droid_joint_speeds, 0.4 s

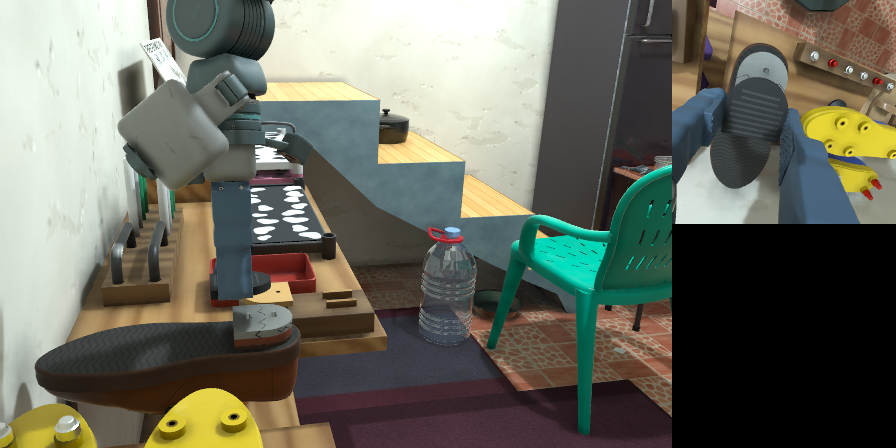R joints 45 54 89 17 43 -39, 484 -380 138, 8 21 -97, 32 92 22, 57. Torso joints 267. Camera 675 106 378, -50 -80 -33, -85 53 1

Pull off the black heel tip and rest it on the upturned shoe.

[-0.16, 0.28, -0.35, -0.29, -0.10, 0.44, 0.47, 0.000]
